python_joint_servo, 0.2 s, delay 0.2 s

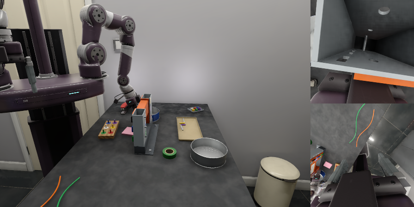R joints -16 -3 12 120 0 50 16, 331 -111 369, 0 0 -100, 0 -100 0, 94. L joints 99 11 79 104 -31 -33 -20, 88 408 74, 24 29 -93, 77 -64 0, 7. Torso joints 807. Base. Camera 927 -55 501, -77 53 -35, 57 82 -1
right.servo_j([-0.276, -0.051, 0.216, 2.101, 0.000, 0.876, 0.276])
right.gripper.move(0.094)
left.servo_j([1.725, 0.188, 1.375, 1.823, -0.540, -0.571, -0.346])
left.gripper.move(0.007)
torso.move(0.807)
base.move(0.000, 0.000, 0.000)

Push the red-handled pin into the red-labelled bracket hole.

right.servo_j([-0.276, -0.049, 0.216, 2.100, 0.000, 0.876, 0.276])
left.servo_j([1.724, 0.187, 1.372, 1.825, -0.542, -0.568, -0.343])
left.gripper.move(0.022)
